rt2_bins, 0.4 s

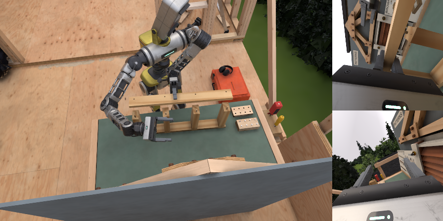R 568 -319 420, 66 73 16, 75 -63 -20, 86. L 370 -144 288, 86 -51 0, 0 0 -100, 19. Base. Camera 941 -560 1317, -45 27 -85, 57 82 -4

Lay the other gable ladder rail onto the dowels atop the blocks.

0 117 147 120 113 175 103 55 128 128 128 128 128 128 240 128 128 128
